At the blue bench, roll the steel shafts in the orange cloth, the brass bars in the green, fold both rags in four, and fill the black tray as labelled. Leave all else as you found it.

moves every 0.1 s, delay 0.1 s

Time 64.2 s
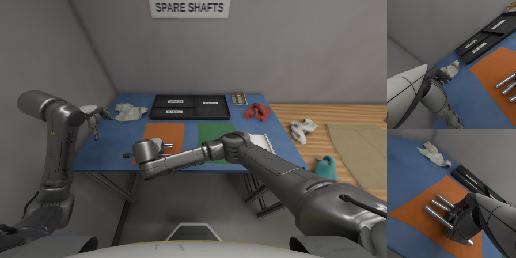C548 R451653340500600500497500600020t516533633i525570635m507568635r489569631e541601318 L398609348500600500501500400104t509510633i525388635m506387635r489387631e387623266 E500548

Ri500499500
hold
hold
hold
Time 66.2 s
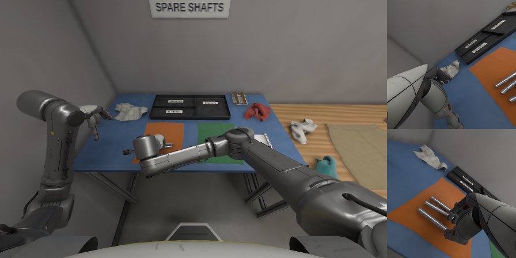C548 R457644339500600500497500600022t515532634i525569635m507570635r489570632e547598321 L398609348500600500501500400104t509510633i525388635m506387635r489387631e387623266 E500548

R536490493500501500500e531494507
R538492492e532484511
R535493492500501499500e530484510
R529494494499501499500
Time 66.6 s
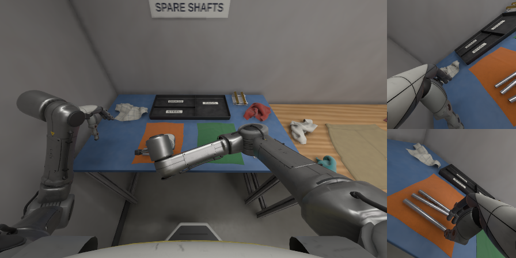C548 R471640336499600501498499600022t515532634i525569635m507570635r489570632e560594324 L398609348500600500501500400104t509510633i525388635m506387635r489387631e387623266 E500548

R520495496
R513497497
R507498498
R503499498
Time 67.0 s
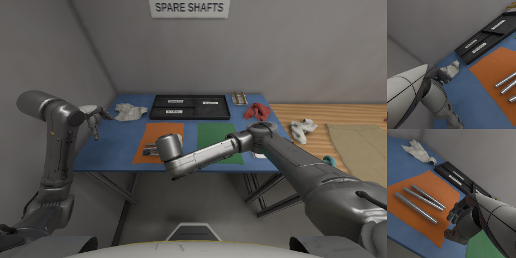C548 R477639336500600500499500600022t515532634i525569635m507570635r489570632e565594324 L398609348500600500501500400104t509510633i525388635m506387635r489387631e387623266 E500548

hold
hold
Rt500498500i500502500m500502500r500502500 L502500498t500498500i500502500m500502500r500502500e497498498
Rt499496500i500504500m500504500r500504500 L504502497t501495501i500505501m500505500r500505500e494497494
R501500499 L506505496t501492500i500508500m500508500r500508500e493498491
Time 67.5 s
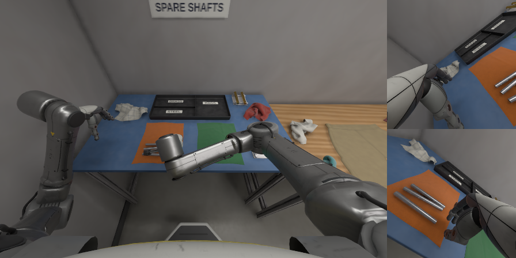C548 R477639335500600500499500600025t515530634i525571635m507572635r489572632e565594324 L399610348500600500501500400101t509507634i525390635m506390635r489389631e386623265 E500548

R501501498 L508508495t501491500i500509500m500510500r500510500e493500489
R501502498501500500500 L510511494t502490500i500510500m500511500r500510500e491499485
R501502498 L511513493501500500500t502490500i500510500m500511500r500511500e490498483
L511513493t502490500i500510500m500511500r500511500e495501485
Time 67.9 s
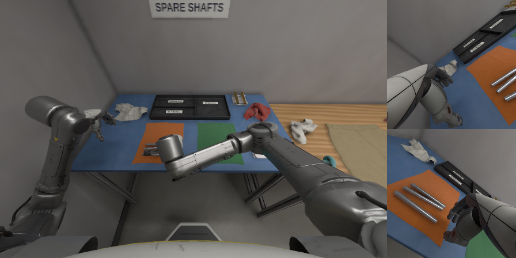C548 R477640335500600500499500600030t515528634i525573635m507574635r489574632e565595324 L402615346500600500502500400076t511495634i525403636m506403635r489402631e382622259 E500548

R501502498 L512513493t502489500i500510500m500511500r500511500
L512514493t502489500i500510500m500511500r500510500
R502502499 L512514493t502489500i500511500m500511500r500510500
R502502499501500500500 L512514493t502490500i500511500m500510500r500511500
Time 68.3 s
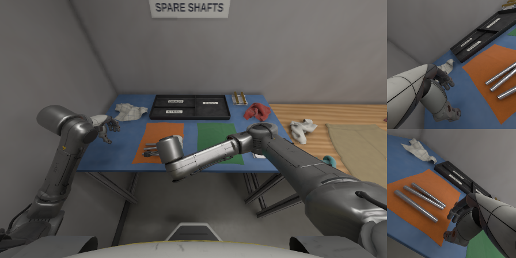C548 R477641335500600500499500600030t515528634i525573635m507574635r489574632e565595324 L406620344500600501501501400052t513483634i525415636m506415635r489414631e383624255 E500548

R501502498 L512513493501500500500t501491501i500505500m500505500r500506500
R501501498 L511513493t500498500i500505500m500505500r500505500
R501501498 L511513493t500498500i500504500m500504500r500504500
R501502498 L512513493t500498500i500503500m500501500r500503500
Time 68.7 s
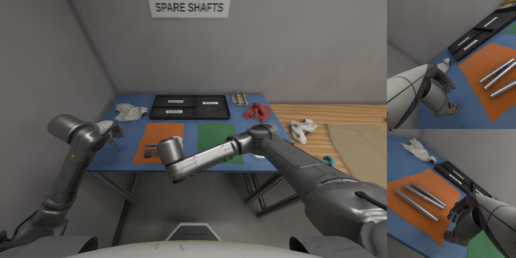C548 R477642335500600501499499600030t515528634i525573635m507574635r489574632e565596323 L411626342500600501502501400034t514475634i525425636m506425635r489424631e387628250 E500548

R501502498 L512514493t501487497i499506498m500503499
R501502499 L512514493501501500500t500499500i500501500m500501500
R501501499501500500500 L512514493t500496499i500503499m500502499
R501501498 L512513493t499505502i501498501m500500501
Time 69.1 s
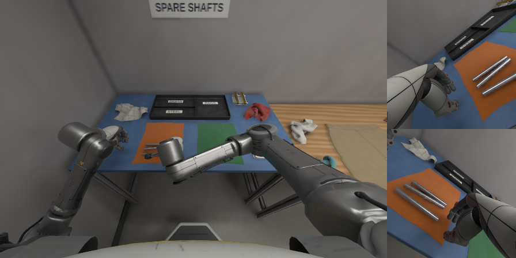C548 R477643335500600502499498600030t515528634i525573635m507574635r489574632e565596323 L415633339500600502501502400026t515470633i524428635m506427635r489426631e390632245 E500548

R501501498 L511513493t499503501
R501502498 L511513493
R501502499 L512514493i500499500e518512491
R501502498 L512514494501500500500e520512491
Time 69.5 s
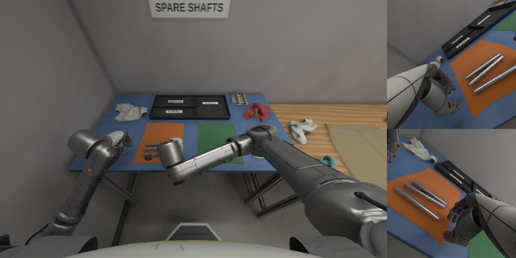C548 R477644334500600502499498600030t515528634i525573635m507574635r489574632e565597323 L420638337500600502501502400029t515472634i525427635m506427636r489426631e395635241 E500548

R501502498501500500500 L512514493
R501502498 L510513494
R501503499 L509513494
R501505499 L507512496
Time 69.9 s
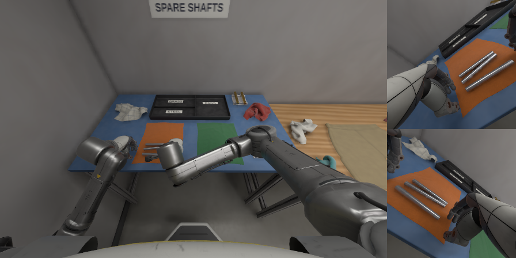C548 R477645334500600503499497600030t515528634i525573635m507574635r489574632e565598322 L424644335500600503501503400030t515472634i525426635m506427636r489426631e400638236 E500548

R501507499 L505511497
R501508499e501501499 L503510498
R501510499e501501499 L501510498
R501510499e501503499 L501510499
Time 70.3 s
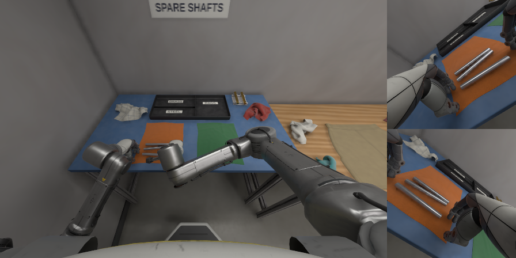C548 R477649334501600503499497600030t515528634i525573635m507574635r489574632e565599322 L425649334500600503501503400030t515472634i525426635m506427636r489426631e401639233 E500548

R501510498e501504498 L501509499
R501508499 L501508499
R501507499 L500506499
R501505499 L500505499
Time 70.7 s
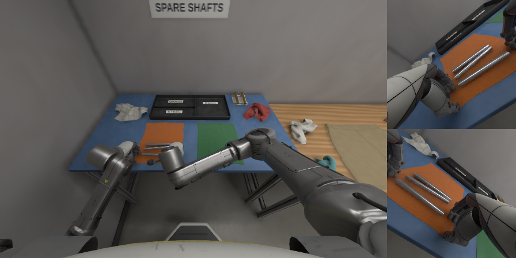C548 R477653334501600503499497600030t515528634i525573635m507574635r489574632e565600321 L425653334500600503501503400030t515472634i525426635m506427636r489426631e402639231 E500548

R501503499 L501503499
hold
hold
hold
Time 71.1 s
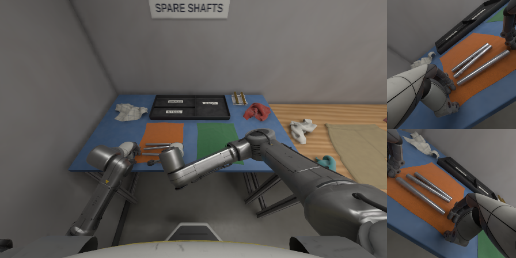C548 R477653335500600502499498600029t515528634i525573635m507574635r489574632e565600321 L424653335500600503501503400029t515472634i525426635m506427636r489426631e402639232 E500548

R501502501t501503500i500497500m500497500r500496500 L501502500t501497500i500503500m500505499r500504500
Rt501505500i500496500m500495500r500494500 L501502501t501495500i500505500m500506499r500505500
R501502503i500496500m500495500r500494500 L501502503m500506500r500505500
R501502504i500495500m500495500r500494500 L501502504t501494500i500505500m500505500r500505500
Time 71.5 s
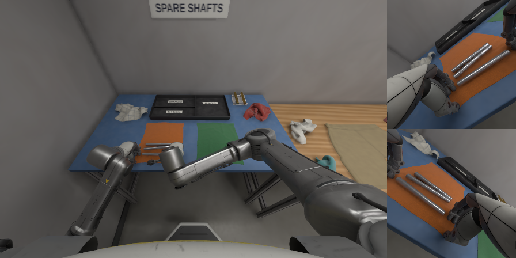C548 R477653335500600502499498600025t515528635i525570635m507569635r489569632e565600322 L424653336500600503501503400025t515473635i525431635m506432635r489430631e402639233 E500548

R501502506t501506500i500495500m500495500r500494500 L501502505t501493499i500505500m500505500r500505500
R501502506i500495500m500495500r500494500 L500502506t502491499i500505500m500505500r500505500
R501502506t501504499i500495500m500495500r500494500 L500502506t501496499i500505500m500505500r500505500
R502502505i500495500m500495500r500494500 L500501505i500505500m500505500r500505500
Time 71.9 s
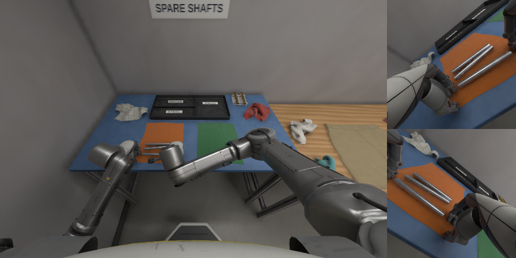C548 R477653337500600502499498600021t515527635i525564635m507564635r489562632e565600322 L424653337500600502501502400018t515471635i525436635m506438635r489436631e402639234 E500548

R502502504i500495500m500495500r500494499 L501501503i500505500m500505500r500505500
R502501503i500495500m500495500r500494499 L501501502i500506500m500505500r500505500
Ri500495500m500495500r500494500 Li500506500m500505500r500505500
R501501501i500494500m500495500 Li500506500m500505500r500505500
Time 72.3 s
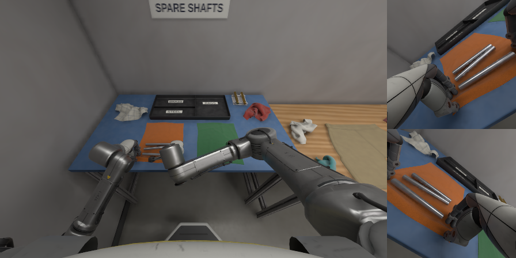C548 R477653338500600502499498600013t515528634i525558636m507558636r489555631e566599322 L424653338500600502501502400013t515473635i525442636m506444636r489442632e402639235 E500548

Ri500494499m500494500 Li500506499m500505500r500506500
R501501500t501504499i500498499m500499499 Lt502480495i498509496m500504497
Rt502519495i498492496m499496497 Lt504465488i495515493m499508495
Rt504533488i496485493m499492495 Lt505458481i494518490m499510493
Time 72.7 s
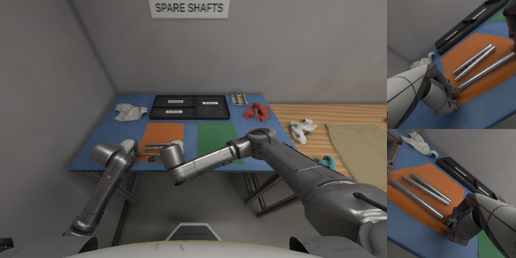C548 R477653338500600502499498600002t516534633i524551634m506553634r489552632e566599321 L424654338500600503501503400000t517463633i526450634m506450634r489449632e402639235 E500548

Rt505538482i495481490m499489494 Lt504464483i493517491m499509495
Rt504534483 Lt504464483m500510495
Rt504535483i495480489m499490495 Lt504465483i493520490m499511495
Rt504535483 Lt504465482i493521489
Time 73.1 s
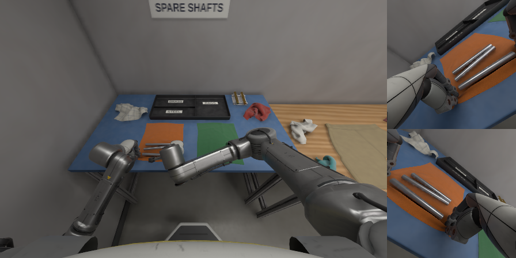C548 R477654338500600503499497600000t517539632i524551634m506551634r489552632e566600321 L425653338500600503501503400000t517459633i525448635m505450634r489449632e402639235 E500548

Rt504535483i494479489m499489495 Lt504465482i493522488m500511494
Rt504535483 Lt504464482
Rt504535482 Lt505464482
Rt504536482 Lt505464482
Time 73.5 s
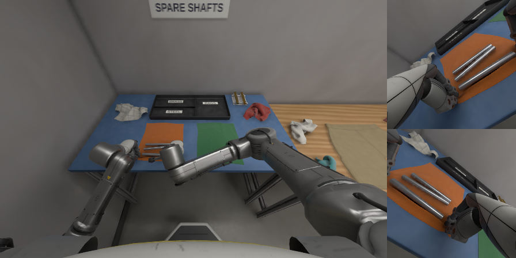C548 R477653338500600503499497600000t517540633i525551635m506550635r489552632e566599321 L424653338500600503501503400000t517459633i525448635m507450635r489449631e402639235 E500548

Rt504536482 Lt505464481
Rt504536482 Lt505464481
Rt504536482 Lt505464481
Rt504536482 Lt505464481
Rt504536482 Lt505464481
Rt505536481 Lt505464481
Rt505536481 Lt505464481
Rt505536481 Lt505464481
R501499499t505536481 L501499499t505464481
R501498499t505536481 L501498499t505464481
R501496498t505536481 L501496498t505464481
R501494497t505536481 L501494497t505464481
R501492496t505536481 L501492496t505464481
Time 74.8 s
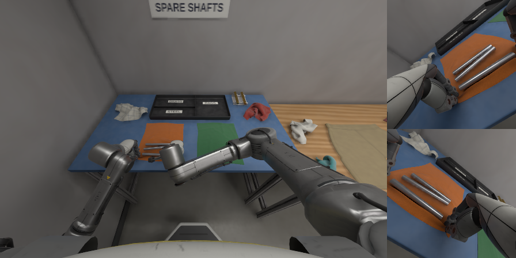C548 R477653337500600503499497600000t517541633i525552635m506550635r489552632e566599321 L425653338500600503501503400000t517459633i525448635m507450635r489449631e402639234 E500548

R501491495t505536481i493478488 L500491495t505464481
R501491494t504536481 L500491494t505464481
R501492493t504536481e499497502 L501492493t505464481
R501493493t504536481e499497502 L501493493t505464481
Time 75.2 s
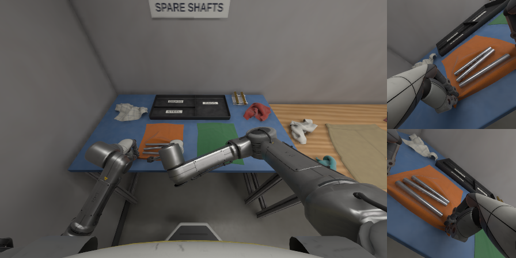C548 R477649335500600503499497600000t517541633i525552635m506550635r489552632e565599322 L425649336500600503501503400000t517459633i526448635m507450635r489449631e401639234 E500548

R501494493t504536481e499498501 L501494493t504464482
R501496495t504536481e499499501 L500495495t504464482
R501497496t504536481 L501497496t504464481
Rt504536481 L501498497t504464481
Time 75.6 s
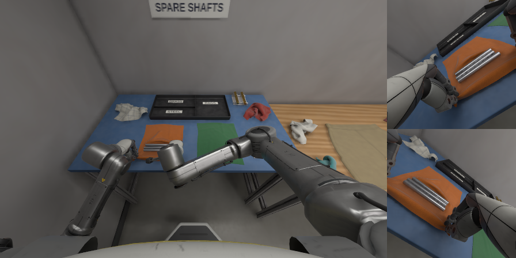C548 R477648334500600503499497600000t517541633i525552635m505550635r489552632e565598322 L424647334500600503501503400000t517458633i526448635m508449635r489449631e401639233 E500548

Rt504536481 Lt505464481
R501499498t504535481 Lt505464481
Rt504535481 Lt504464481
Rt504535481 Lt504464481
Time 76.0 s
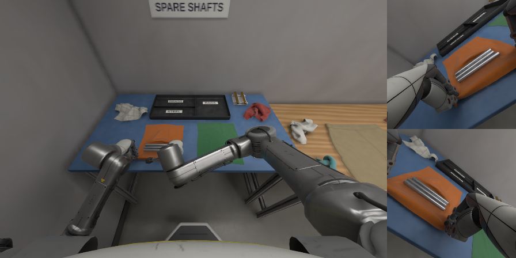C548 R477647333500600503499497600000t517541633i525552635m505550635r489552632e565598322 L425647334500600503501503400000t517458633i526448635m508449635r489449631e401639233 E500548

Rt504535482 Lt504464481
Rt504535482 Lt504464481
Rt504535481 Lt504464481
Rt504535481 Lt504464481
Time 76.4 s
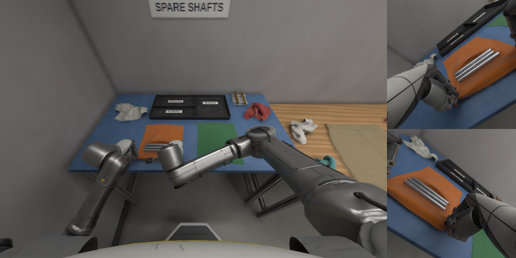C548 R477647333500600503499497600000t517541633i525552635m505550635r489552632e565598322 L425647334500600503501503400000t517458633i526448635m508449635r489449631e401639233 E500548

Rt504535481 Lt504464481
Rt504535482 Lt504464481
Rt504535482 Lt504464481
Rt504535481 Lt504464481
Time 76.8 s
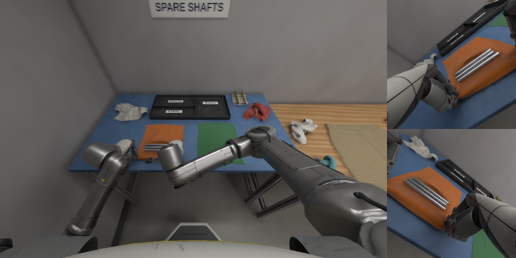C548 R477647334500600503499497600000t517541633i525552635m505550635r489552632e565598322 L425647334500600503501503400000t517458633i526448635m508449635r489449631e401639233 E500548

Rt504535481 Lt504464481
Rt504535482 Lt504464481
Rt504535482 Lt504464481
Rt504535482 Lt504464481
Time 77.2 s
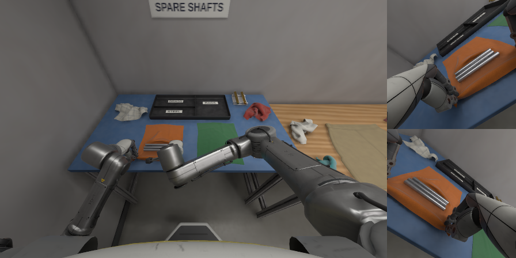C548 R477647334500600503499497600000t517542633i525552635m505551635r489552632e565598322 L425647334500600503501503400000t517458633i526448635m508449635r489449631e401639233 E500548

Rt504535482 Lt504464481
Rt504535481 Lt504464481
Rt504535481 Lt504464481
Rt504535482 Lt504464481
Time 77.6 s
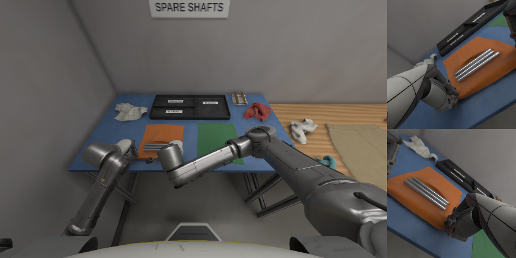C548 R477647334500600503499497600000t517542633i525552635m505551635r489552632e565598322 L425647334500600503501503400000t517458633i526448635m508449635r489449631e401639233 E500548

Rt504535482 Lt504464481
Rt504535482 Lt504464481
Rt504535482 Lt504464481
Rt504535482 Lt504464481
Rt504535481m500488493 Lt504464481
Rt504535481 Lt504464481
Rt504535482 Lt504464481
Rt504535482 Lt504464481
Rt504535482 Lt504464481
Rt504535481 Lt504464481
Rt504534481 Lt504464481
Rt504534481 Lt504464481
Rt504534481 Lt504464481
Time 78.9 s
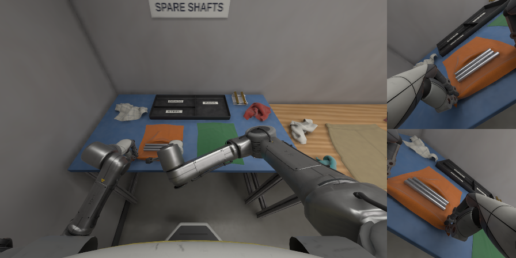C548 R477647334500600503499497600000t517543633i526553635m505551635r489552632e565598322 L425647334500600503501503400000t517458633i526448635m508449635r489449631e401639233 E500548

Rt504534482 Lt504464481
Rt504534482 Lt504464481
Rt504534482 Lt504464481
Rt504534482 Lt504464481
Rt504534482 Lt504464481
Rt504534482 Lt504464481
Rt504534482 Lt504464481
Rt504534482 Lt504464481
Rt504534482 Lt504464481
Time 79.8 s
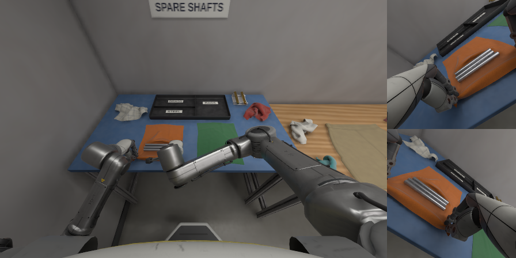C548 R477647334500600503499497600000t517543633i526553635m505551635r489552632e565598322 L425647334500600503501503400000t517458633i526448635m508449635r489449631e401639233 E500548

Rt504534482 Lt504464481
Rt504534482 Lt504464481
Rt504534482 Lt504464481
Rt504534482 Lt504464481
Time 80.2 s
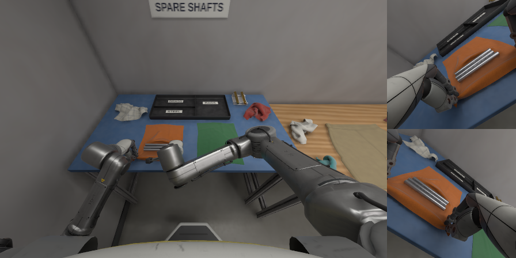C548 R477647334500600503499497600000t517543633i526553635m505551635r489552632e565598322 L425647334500600503501503400000t517458633i526448635m508449635r489449631e401639233 E500548

Rt504534482 Lt504464481
Rt504534482 Lt504464481
Rt504534482 Lt504464481
Rt504534482 Lt504464481
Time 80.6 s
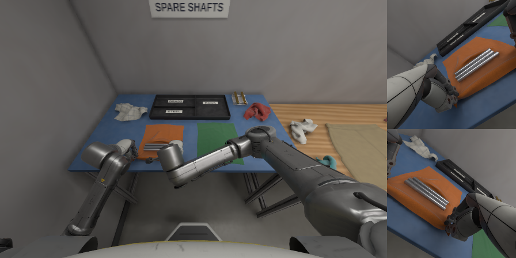C548 R477647334500600503499497600000t517543633i525553635m505551635r489552632e565598322 L425647334500600503501503400000t517458633i526448635m508449635r489449631e401639233 E500548

Rt504534482 Lt504464481
Rt504534482 Lt504464481
Rt504534482 Lt504464481
Rt504534482 Lt504464481
